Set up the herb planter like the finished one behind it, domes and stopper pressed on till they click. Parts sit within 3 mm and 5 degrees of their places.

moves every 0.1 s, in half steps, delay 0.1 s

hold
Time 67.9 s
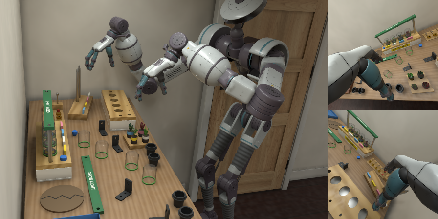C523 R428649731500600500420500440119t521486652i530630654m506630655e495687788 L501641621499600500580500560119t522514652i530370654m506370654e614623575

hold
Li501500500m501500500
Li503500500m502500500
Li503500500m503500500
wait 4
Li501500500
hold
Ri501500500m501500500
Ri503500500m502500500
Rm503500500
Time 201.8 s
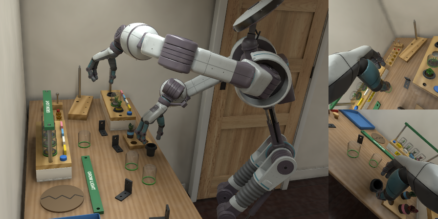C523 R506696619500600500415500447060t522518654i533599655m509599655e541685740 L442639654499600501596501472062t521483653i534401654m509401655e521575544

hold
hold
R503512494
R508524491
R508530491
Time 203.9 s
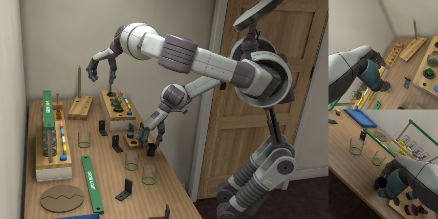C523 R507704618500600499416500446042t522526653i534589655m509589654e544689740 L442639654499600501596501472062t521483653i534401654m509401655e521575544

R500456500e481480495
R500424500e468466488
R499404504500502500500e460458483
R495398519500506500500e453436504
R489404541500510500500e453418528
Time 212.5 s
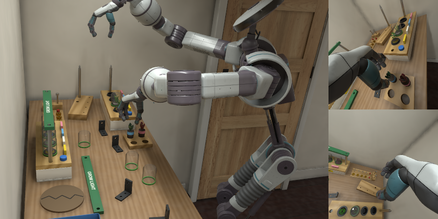C523 R431600713500600500400500501059t522518653i534597655m509598655e531608776 L478688648499600501586501449047t522476653i534409654m509409654e528599527

L502560502
L500552500t500498500i500501500m500501500
L500538498t500495500i500505500m500505500
L500522500
L500510500t500496500i500505500m500505500
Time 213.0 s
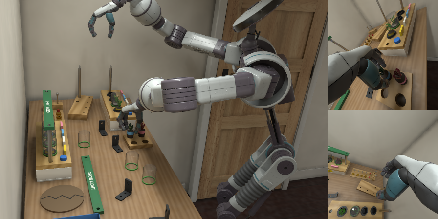C523 R431600713500600500400500501059t522518653i534597655m509598655e531608776 L478702649499600501586501449040t522473653i534412655m509412654e525607529

Lt500496500i500504500m500505500
Li500503500
Lt500499500i500501500m500501500
Lt500495499i500503499m500502499
Lt499498500i500501500m501500500
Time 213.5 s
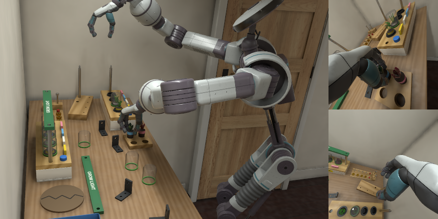C523 R431600713500600500400500501059t522518653i534597655m509598655e531608776 L478703649499600501586501449031t522468653i534417654m509417654e525607529

Lt500498500i500501500m500501500
Lt500495499i499503500m500502500
Lt500497500i500501500m500501500
Li500502500m500502500
Lt500497500
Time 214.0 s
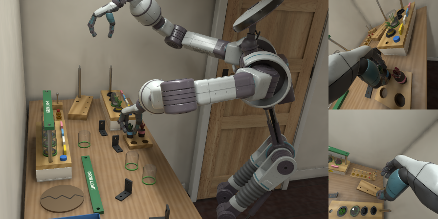C523 R431600713500600500400500501059t522518653i534597655m509598655e531608776 L478703649499600501586501449028t521466653i534418655m509418654e525607529

Li500503499m500503499
L500498500
L500482500t501497499i500502500m500502500
L500462500m500501500e504472499
L500444500t501498499
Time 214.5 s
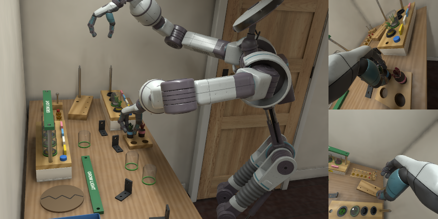C523 R431600713500600500400500501059t522518653i534597655m509598655e531608776 L478700649499600501586501449026t522466653i534419655m509419654e526605529

L500428502
L499414508e509452497
L493404519500498500500t500499500e500442514
L482410546498494500500
L474424571498492498500i499501500
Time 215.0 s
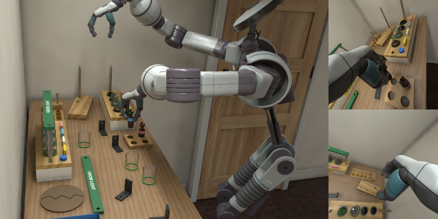C523 R431600713500600500400500501059t522518653i534597655m509598655e531608776 L477679652499600501586502450027t522467653i534419655m509420654e526592531

L466442590500492498500e449458583
L461454597500490500500
L463462597500490502500
L463464597500490502500e452478603
Re500498500 L463470599500490500500e456476604
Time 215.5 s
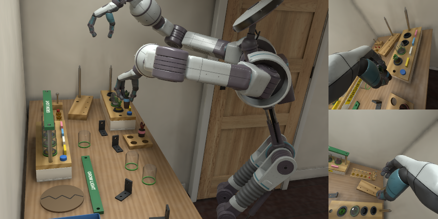C523 R431600714500600500400500501059t522518653i534597655m509598655e531608776 L469666673500600501590500456027t522467653i533419655m509420654e515585550

L462474601500490502500e461484609
L460474603502490502500e468486606
L464490603500490500500e469498608
L460492603500488502500e474498613
L460494605502488502500e480500614
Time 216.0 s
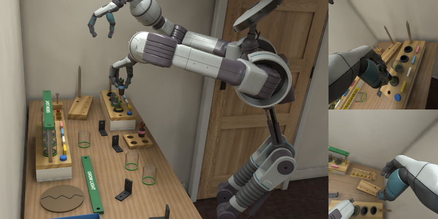C523 R431601713500600500400500501059t522518653i534597655m509598655e531608776 L459659700501600500594500465027t522467653i533419655m509420654e505581578

L462506603502490502500e483514613
L463516599502490502500e487520611
L467544586500492502500
L472562570502492502500
L483572542
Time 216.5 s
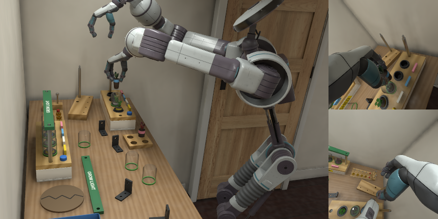C523 R431600714500600500400500501059t522518653i534597655m509598655e531607776 L449664728501600500597500475027t522467653i533419655m509420654e500587612

L491564517e495532528
L496544501e496520510
L500526498
L500512498500500502500
hold
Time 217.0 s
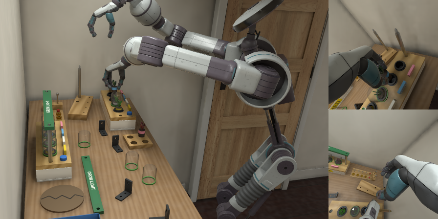C523 R431601713500600500400500501059t522518653i534597655m509598655e531608776 L447676732500600501597500476027t522467653i533419655m509420654e499593616

hold
hold
hold
hold
L502504498502500500500
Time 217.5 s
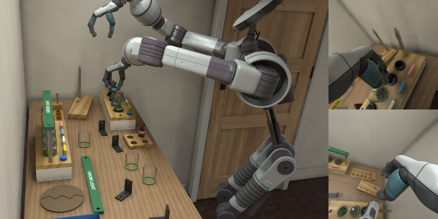C523 R431600713500600500400500501059t522518653i534597655m509598655e531608776 L447676732499600501597501476027t522467653i533419655m509420654e499593616

L502510498504500503500
L502518498504500503500
L502522500504500503500
L502528500
L500534500e499514504
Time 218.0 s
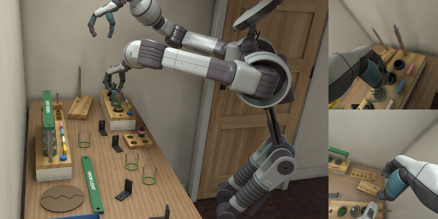C523 R431600713500600500400500501059t522518653i534597655m509598655e531608776 L447680732497600503597503477027t522467653i533419655m509420654e499595614

L500538500
L500538500
L502534500
L498520500
hold
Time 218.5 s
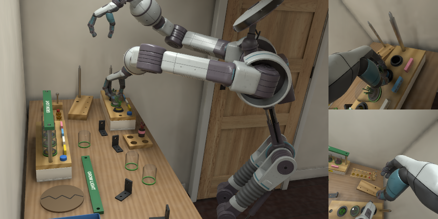C523 R431600713500600500400500501059t522518653i534597655m509598655e531608776 L447689732497600503597504476027t522467653i533419655m509420654e498601615

hold
hold
hold
hold
L500496500t500499500i500501500
L500480500t500501500i500499500m500499500
